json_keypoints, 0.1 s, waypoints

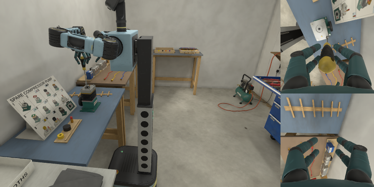R 404 -327 325, 36 -9 -93, 92 19 34, 46, tips 18 -31 131, 19 31 131, -19 31 131, -19 -31 131. L 375 -60 360, 0 0 -100, 96 -27 0, 30, tips 18 23 131, 19 -23 130, -19 -23 131, -19 23 131. Base. Camera -204 1111 667, 11 -90 -42, -99 -12 0
{"right": {"points": [360.7, -315.8, 435.9, 373.5, -333.4, 313.4, 434.5, -320.6, 335.8], "thumb": [18.3, -31.0, 131.0], "index": [18.6, 31.4, 131.1], "middle": [-18.6, 30.7, 130.9], "ring": [-18.6, -30.6, 131.1]}, "left": {"points": [375.2, -59.6, 480.5, 399.1, -66.8, 360.5, 351.3, -53.4, 360.4], "thumb": [18.5, 22.5, 130.6], "index": [18.6, -23.3, 130.4], "middle": [-18.6, -22.9, 130.8], "ring": [-18.6, 23.1, 130.9]}, "base": [0.0, 0.0, 0.000]}

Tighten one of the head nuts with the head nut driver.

{"right": {"points": [360.8, -316.5, 436.0, 373.3, -333.4, 313.3, 434.4, -320.8, 335.6], "thumb": [18.3, -31.3, 131.0], "index": [18.6, 31.2, 131.1], "middle": [-18.6, 31.5, 130.9], "ring": [-18.6, -31.5, 131.1]}, "left": {"points": [375.0, -59.5, 486.3, 398.9, -52.1, 366.3, 351.5, -67.3, 366.3], "thumb": [18.4, 22.5, 130.6], "index": [18.6, -24.1, 130.4], "middle": [-18.6, -23.6, 130.7], "ring": [-18.6, 23.0, 131.0]}, "base": [0.1, -0.1, 0.000]}
